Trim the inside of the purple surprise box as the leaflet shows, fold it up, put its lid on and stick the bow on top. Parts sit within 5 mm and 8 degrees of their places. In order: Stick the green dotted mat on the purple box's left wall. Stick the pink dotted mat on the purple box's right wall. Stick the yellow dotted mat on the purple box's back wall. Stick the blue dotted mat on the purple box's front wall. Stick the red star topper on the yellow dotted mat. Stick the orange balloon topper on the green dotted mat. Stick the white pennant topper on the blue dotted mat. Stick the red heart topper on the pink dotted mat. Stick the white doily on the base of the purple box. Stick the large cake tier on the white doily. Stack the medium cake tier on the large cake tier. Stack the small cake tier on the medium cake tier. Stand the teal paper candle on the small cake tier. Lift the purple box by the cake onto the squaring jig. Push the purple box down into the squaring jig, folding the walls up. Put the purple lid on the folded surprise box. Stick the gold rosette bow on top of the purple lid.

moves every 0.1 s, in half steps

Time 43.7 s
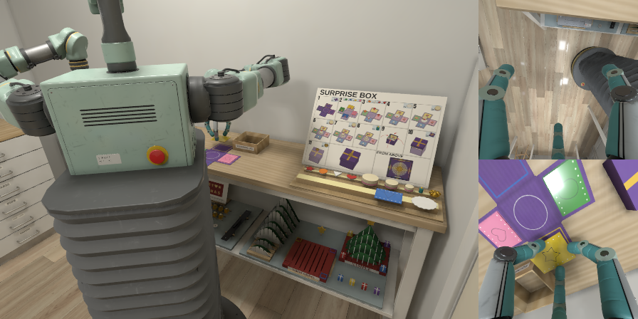C526 R471613548497600502501498600046t500468647i521512645m470521647e530543507 L359570513500600500600500510142t500582647i571459647m429459647e307527467

R507542507
R504520501
hold
hold
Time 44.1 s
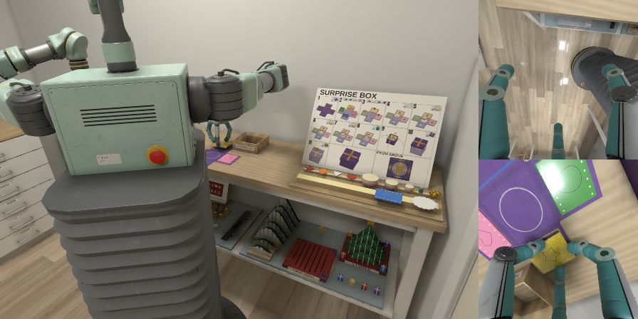C526 R472621549497600502501498600046t500468647i521512645m470521647e529547507 L359570513500600500600500510142t500582647i571459647m429459647e307527467

hold
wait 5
R502500498500502500500
R504504498
R503510496500504500500
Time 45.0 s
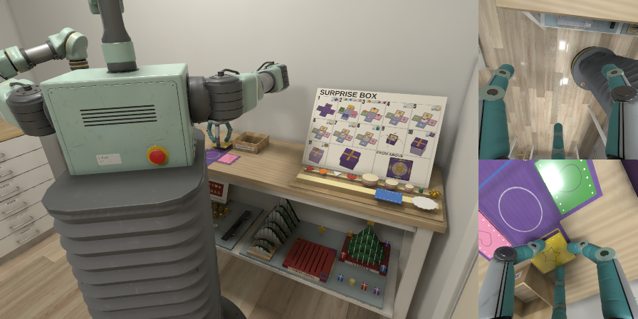C526 R472622549497600502502498600046t500468647i521512645m470521647e529547507 L359570513500600500600500510142t500582647i571459647m429459647e307527467

R503514494500506500500
R501514494
R501512496
R502510498
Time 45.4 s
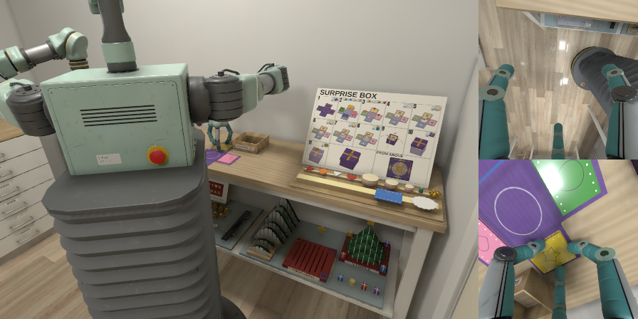C526 R472624549497600502504498600046t500468647i521512645m470521647e529548507 L359570513500600500600500510142t500582647i571459647m429459647e307527467

R502508498
hold
hold
hold
hold
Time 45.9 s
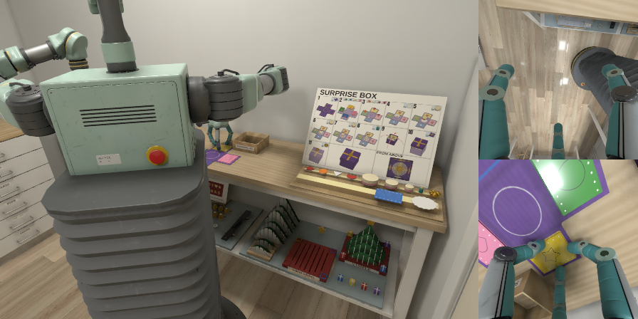C526 R472625549498600502504498600046t500468647i521512645m471521647e529549507 L359570512500600500600500510142t500582647i571459647m429459647e307527467

Rt500502499i504502501m503495499
Rt500495500i510506502m497498500
Rt500490500i514508502m493500500
Rt500489500i512507501m492501500
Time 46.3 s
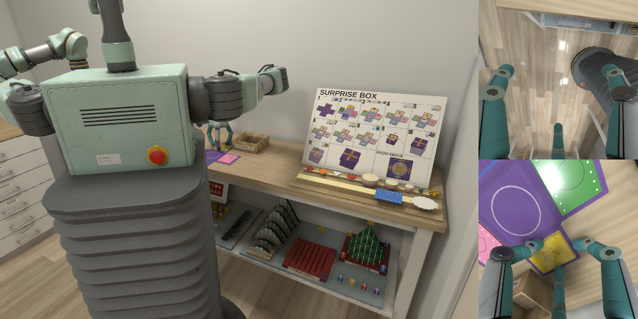C526 R472625549498600502504498600054t500465646i530517647m470520647e529549507 L359571513500600500600500510142t500582647i571459647m429459647e307527467

Rt500490500m492501500
Rt500492500m493502500
R501502496m494502500
hold
R501496496
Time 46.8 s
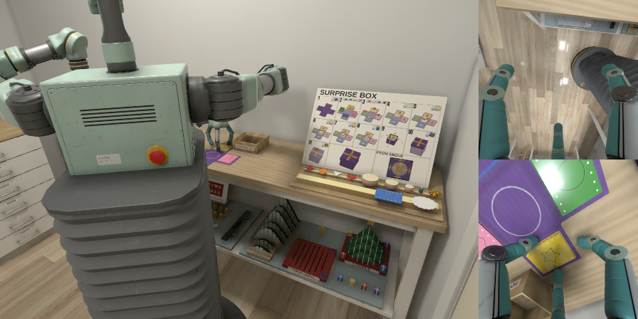C526 R472625549498600502504498600071t500456646i537521647m462521646e529549507 L359570513500600500600500510142t500582647i571459647m429459647e307527467

R501492496t500501500i496498499m503498500
R502488498t500504500i495497499m505497500
R502484498m506497500
Rt500501500i503502500m499501500
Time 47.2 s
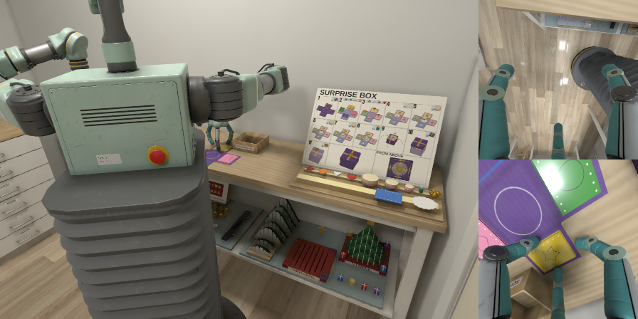C526 R472624549498600502504498600065t500457646i533519646m465520646e530548507 L359570513500600500600500510142t500582647i571459647m429459647e307527467

hold
hold
hold
hold
R503486496t500501500i499499500m501500500
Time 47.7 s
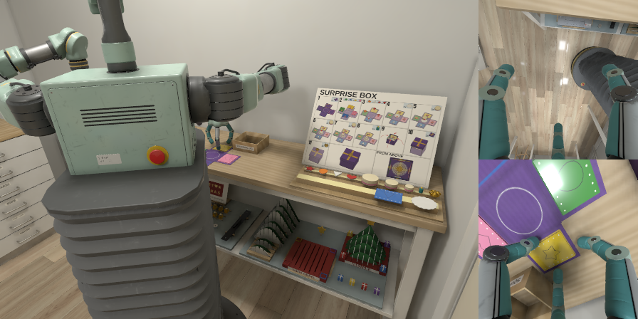C526 R472623549497600502504498600069t500458646i537521646m463521646e530548507 L359570513500600500600500510142t500582647i571459647m429459647e307527467

R505474493i500500501
R514450486
R525434475
R547428458
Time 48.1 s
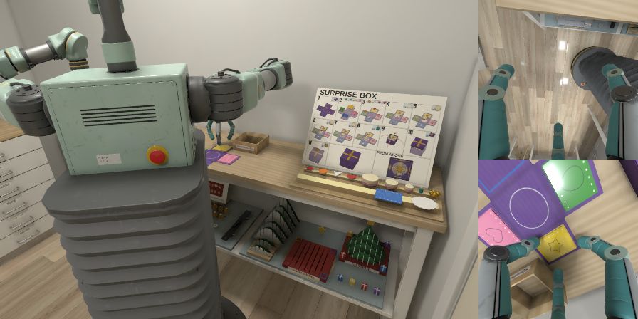C526 R475616547497600503504497600068t500458646i537521647m464521646e533543505 L359571513500600500600500510142t500582647i571459647m429459647e307527467

R567436441
R584458429
R591478422
R594492419500498500500
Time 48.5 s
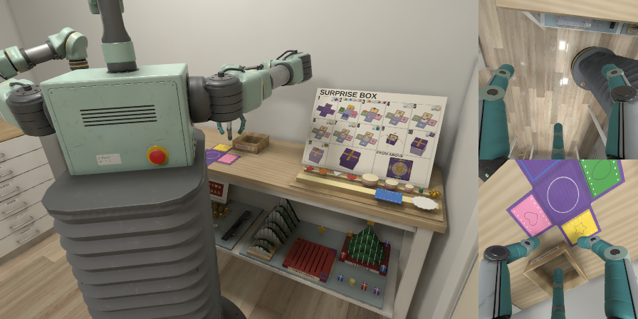C526 R489607534497600503504497600068t500458646i537521647m464521646e549537494 L359570512500600500600500510142t500582647i571459647m429459647e307527467

R594496417
R592498417
R592498417
R592498419
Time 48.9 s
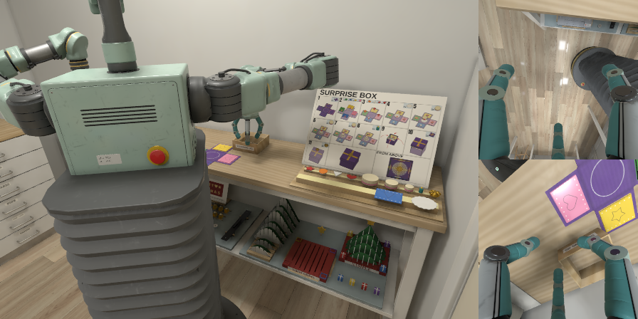C526 R506607519497600504503497600068t500458646i537521647m464521646e565539476 L359570513500600500600500510142t500582647i571459647m429459647e307528467

R592498419498498498500
R592498417
R590498418
R592498417
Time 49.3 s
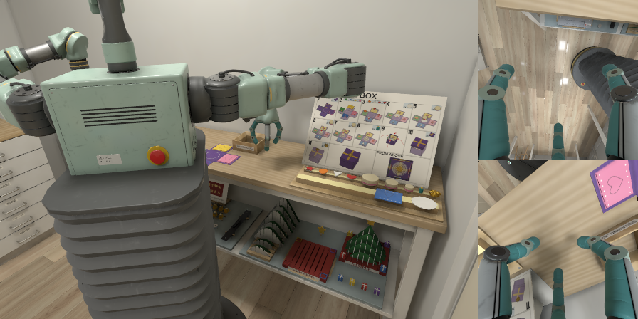C526 R524607504498600503502497600068t500458646i537521647m464521646e576541454 L359570513500600500600500510142t500582647i571459647m429459647e308528467

R592498419
R592498419
R590498420500498500500
R590498418e501524369
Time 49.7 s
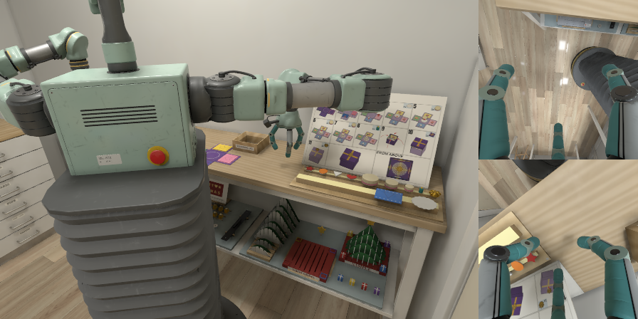C526 R541607489497600503502497600068t500458646i537521647m464521646e580544428 L359570513500600500600500510142t500582647i571459647m429459647e308528468

R590498418e492526376
R590498418e485524381
R592498419e478522392
R592498419e473522401
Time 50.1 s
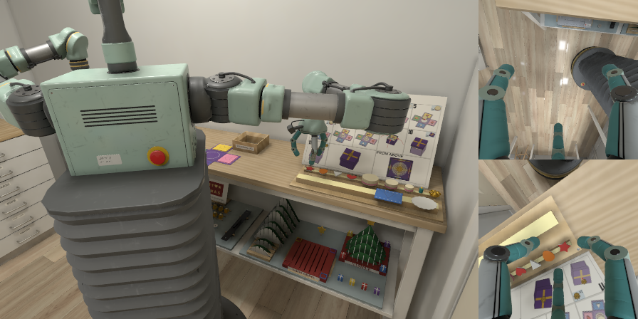C526 R558607473497600503501497600068t500458646i537521647m464521646e577549403 L359570512500600500600500510142t500582647i571459647m429459647e308528468

R592498419500498498500e470520407
R592498417e467520418
R590496418e469516429
R590496418e470516441
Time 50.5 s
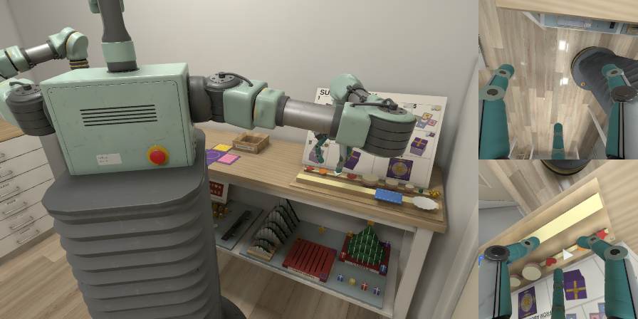C526 R576607458497600503500497600068t500458646i537521647m464521646e571553386 L359570513500600500600500510142t500582647i571459647m429459647e308527468

R592498417e471518447
R592498417e475516459
R590500420500498498500e478520469
R580512429e483524480
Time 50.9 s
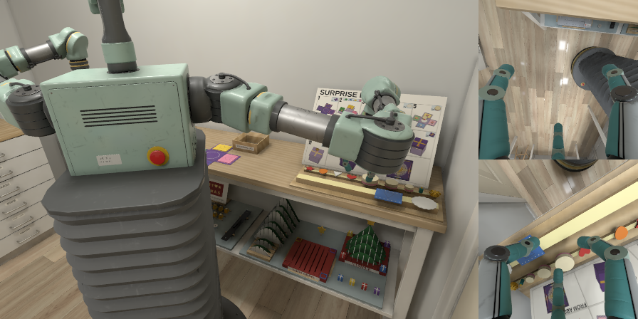C526 R593607443497600503500497600068t500458646i537521647m464521646e566557378 L359570513500600500600500510142t500582647i571459647m429459647e308528468

R565522441e487532490
R543526458e492530497
R525522475e494524501
R511512489e498512502
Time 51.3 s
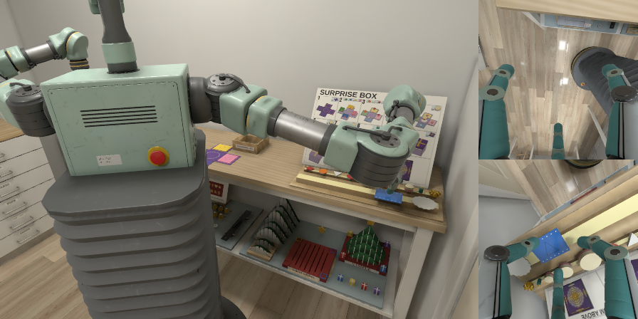C526 R603612434497600503499497600068t500458646i537521647m464521646e563562376 L359570513500600500600500510142t500582647i571459647m429459647e308528468

Re500504502
hold
R498496498500500500500
hold
hold
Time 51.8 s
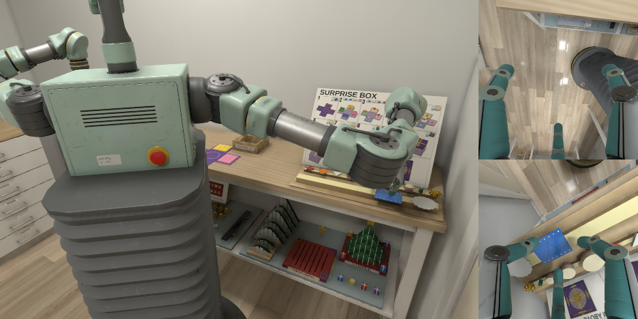C526 R603613434497600503500497600068t500458646i537521647m464521646e563563376 L359570513500600500600500510142t500582647i571459647m429459647e308528468

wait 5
R496500499
R496504499
R498512498
R498518498
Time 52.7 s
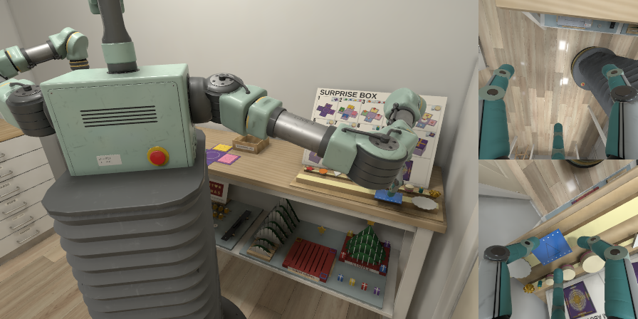C526 R603614434498600503499497600068t500458646i537521647m464521646e563563376 L359570513500600500600500510142t500582647i571459647m429459647e308528468

R498520498
R498518498
R500514498e499516506
R498510498e499514506
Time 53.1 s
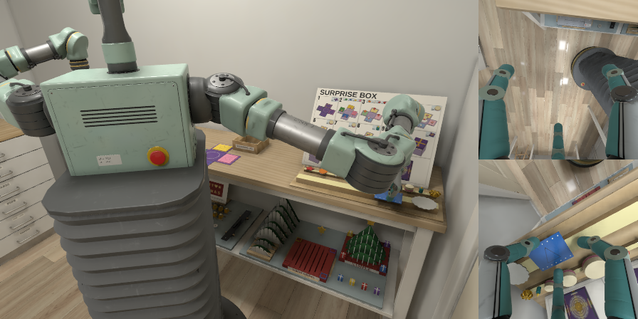C526 R603618434497600503499497600068t500458646i537521647m464521646e563566376 L359570513500600500600500510142t500582647i571459647m429459647e308528468

R498504498e499510504
hold
hold
Rt500504500i496497499m503498500
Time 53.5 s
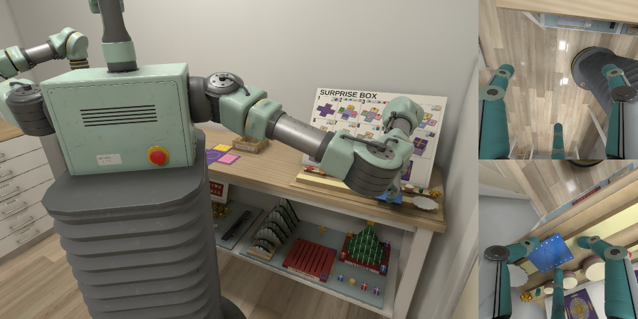C526 R603619434497600503500497600068t500458646i537521647m464521646e562568377 L359570513500600500600500510142t500582647i571459647m429459647e308527468

Rt500512500i489494499m510494500
R500498498i489494499
Rt500511500i490494500m510494500
Rt500501499i500500499m503498499
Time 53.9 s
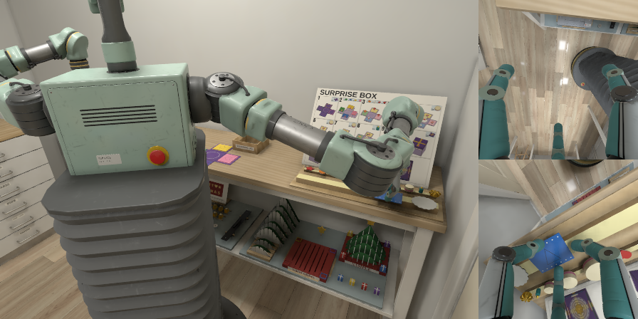C526 R603619434497600503500497600050t500467647i526515646m469519647e562567377 L359570513500600500600500510142t500582647i571459647m429459647e308527468

Rt500501498i501500499m504497498
hold
Rt500502499
Rm503497499
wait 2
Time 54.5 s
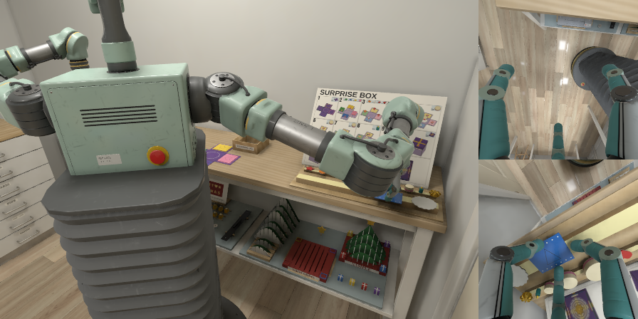C526 R603619434497600503500497600051t500466646i527515645m469519647e562568377 L359570513500600500600500510142t500582647i571459647m429459647e308527468

R496486499
R492476501500496500500
R481468511500488500500
R467470522500478498500
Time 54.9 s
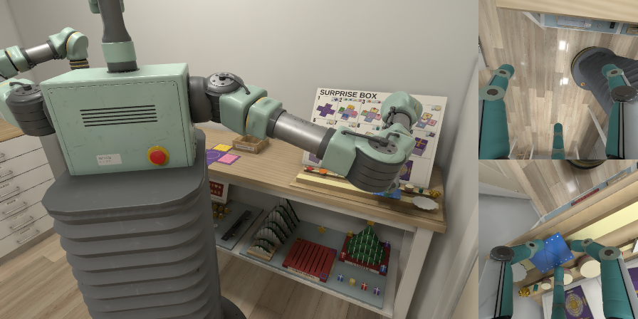C526 R601615436497600503495497600051t500466646i527515645m470519646e563565376 L359570513500600500600500510142t500582647i571459647m429459647e308527468

R452478532500468498500e507492507
R441488540500462498500e507500511
R435494545500458500500e508506513
R433498545500456500500e511504519
